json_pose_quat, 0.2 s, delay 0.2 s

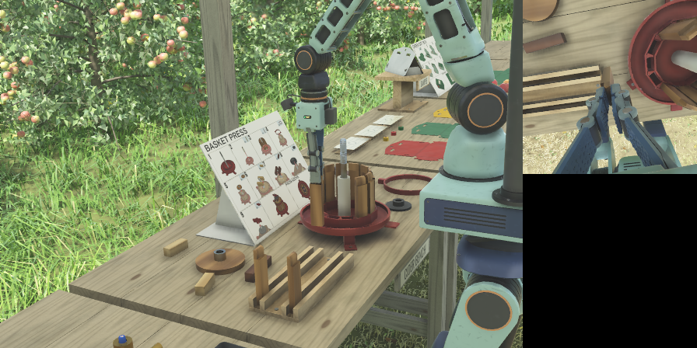R 400 19 1013, 0 1 -100, 10 -99 -1, 7. Base. Camera -276 1368 1509, 50 -81 -31, -86 -51 -6
{"arm": {"position": [0.400, 0.019, 1.013], "rotation": [0.006, -0.999, -0.052, 0.000], "gripper": 0.007}, "base": [0.000, 0.000, 0.000]}

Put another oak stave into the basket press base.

{"arm": {"position": [0.434, -0.077, 1.017], "rotation": [0.001, -0.972, 0.235, -0.001], "gripper": 0.000}}
